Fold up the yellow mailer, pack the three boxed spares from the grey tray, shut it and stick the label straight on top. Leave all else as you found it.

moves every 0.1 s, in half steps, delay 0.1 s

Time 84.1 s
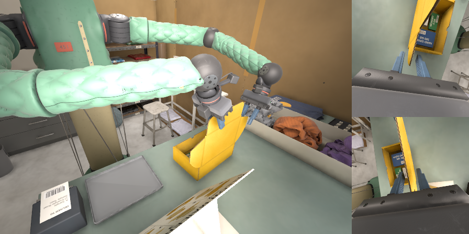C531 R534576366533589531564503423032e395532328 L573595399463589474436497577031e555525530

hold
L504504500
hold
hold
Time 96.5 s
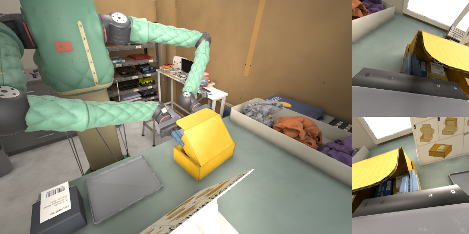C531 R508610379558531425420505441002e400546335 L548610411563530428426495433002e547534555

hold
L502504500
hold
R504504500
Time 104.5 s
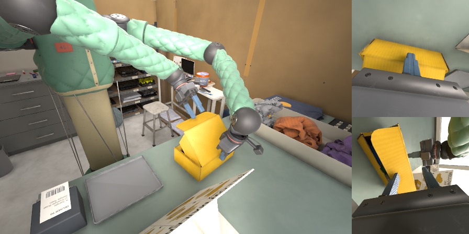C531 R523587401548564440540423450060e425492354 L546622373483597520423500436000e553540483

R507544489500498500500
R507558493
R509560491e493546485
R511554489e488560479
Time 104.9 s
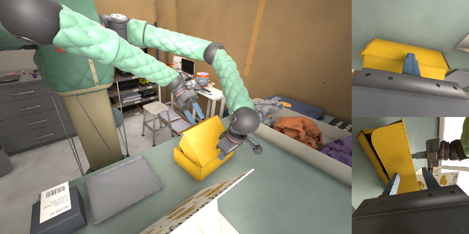C531 R524596399549564441540423450060e425498353 L546622373483597520423500437000e553540484

R513546487e490552483
R513540485
R511536491
R506536499500500500496
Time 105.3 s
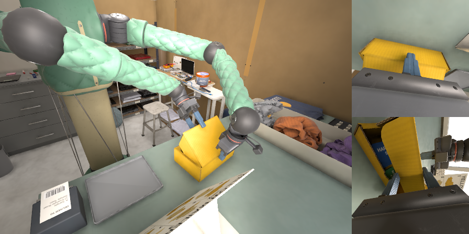C531 R526605397549564441541423450060e424509352 L546622372484597520423500437000e553540483

R502542502e487544487
R500546500500500500493e484562482
R502536498e482544482
R502522498502500502500
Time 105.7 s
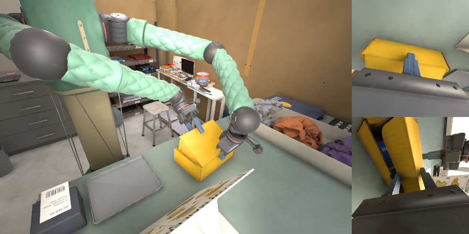C531 R525613398549564441541423451051e424518351 L546623373484597520423500437000e553540483

R502506498511500511500
R500504504522500520506
R500500504528500523500
R497500506528500523517
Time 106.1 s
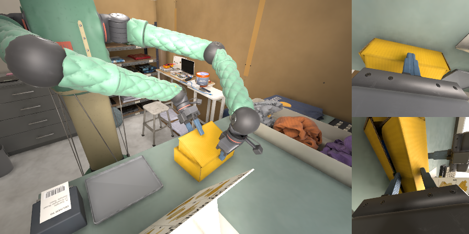C531 R525613398543574449548433443053e422521349 L546622373484597520423500437000e553540483

R495506508526500521500
R493512511522500518504e484504482
R493522513515500511500
R495530512
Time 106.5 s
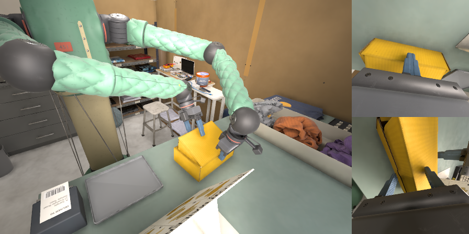C531 R523614400531587463556451433073e418523346 L546623373483597520423500437000e553540484

R495536510
R497536506
R500532504
R502528502
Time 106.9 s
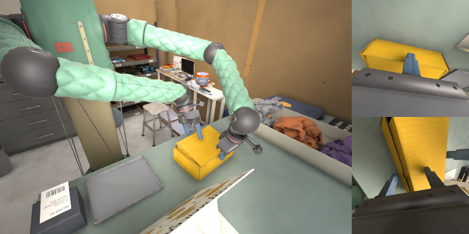C531 R522620402531588464556452432072e418527346 L546622373483597520423500437000e553540484

R502522500
R502516500
R502512500
hold
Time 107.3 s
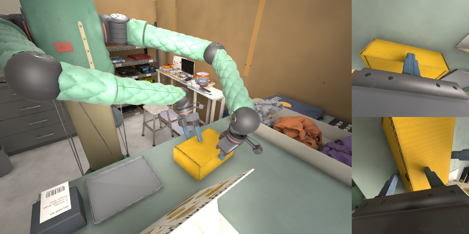C531 R522623402531588464556452432073e418529347 L546622373483597520423500437000e553540484

hold
hold
R484464500494502497495e490462483 L507476495492500495500
R462430500487502491490e477434468 L507448493487500489500
R437438486485502489500e460440454 L492434503483500484500
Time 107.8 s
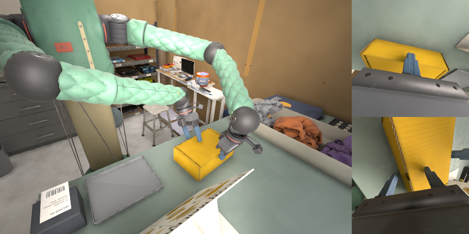C531 R520621402531587462555451433072e418527346 L546621372485597518423500437000e553539485

R415472470485502489496e451460449 L470442515481500484500
R407494461485502491500e441472444 L455452526481498486500
R406502457485502491495e441478448 L451462527483498488500
R406504455485504491500e439482450 L470476517489500493500
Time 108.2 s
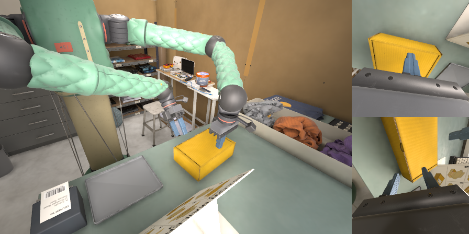C531 R503612397538579452550439439059e410518337 L540607375496600505423500436000e556533496

R406508459485504491496e442484454
R406506457485502491500e440484456
R406508459485502491496e440490458
R406502457485502489500e440484460
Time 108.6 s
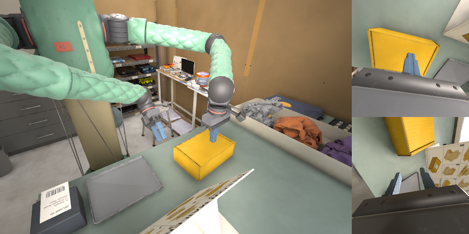C531 R482612388544570443543428445050e399515329 L536604378500600500423500436000e556531501

R402506458485504491495e439492462
R406502459485504491500e437492462
R408502459485502491496e439492466
R406506459485502491500e439496468
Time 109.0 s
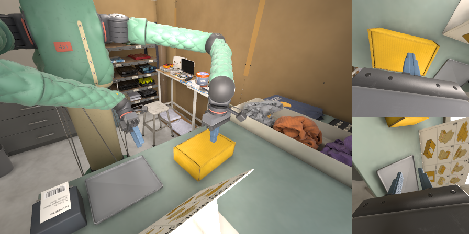C531 R460612379548559435536419453041e388513321 L536603377500600500423499436000e556531501

R408504459485504491496e437498470 Le501502494
R408504459487504491500e413522461
R404504457485502489495e370556449
R404506459485502489500e344580453
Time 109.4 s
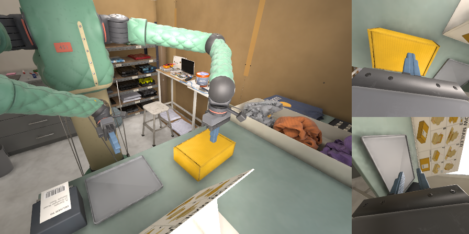C531 R439612370551548429528412462033e374515315 L536603377500600500423499436000e556531501

R404506459485504491496e327586461
R406508455485504491500e314578472
R412514451483502488500e305572485
R415522446483502488500e295566500
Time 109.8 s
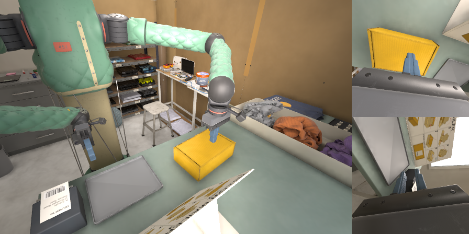C531 R418612361553536423521407471024e341532307 L536603377500600500423500436000e556531501

R423528442485502489500e300554515
R433530443487502491500e315542526
R445528450487500493500e340532533
R461522462490500495500e383518529
